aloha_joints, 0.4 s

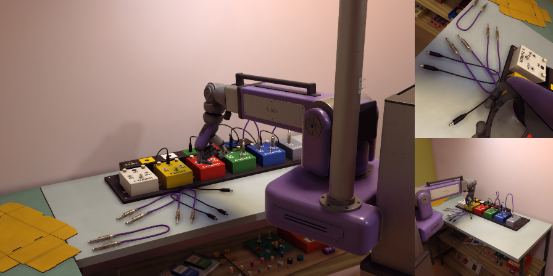R joints 17 84 58 12 -84 -72, 549 -126 104, -29 -33 -90, 50 75 -44, 9, tips 17 28 104, 18 68 105, 7 37 87, -8 31 78, -19 33 71. Torso joints 704. Base. Camera -528 1167 797, 61 -71 -34, -76 -65 -2
[0.289, 1.475, 0.058, 0.203, -1.466, -1.262, 0.10, 0.017, 0.028, 0.104, 0.018, 0.068, 0.105, 0.007, 0.037, 0.087, -0.008, 0.031, 0.078, -0.019, 0.033, 0.071, 0.704, 0.000, 0.000, 0.000]

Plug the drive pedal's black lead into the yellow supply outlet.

[0.283, 1.429, 0.062, 0.214, -1.473, -1.586, 0.10, 0.017, 0.028, 0.105, 0.017, 0.067, 0.105, 0.007, 0.037, 0.087, -0.008, 0.031, 0.077, -0.018, 0.033, 0.071, 0.704, 0.000, 0.000, 0.000]
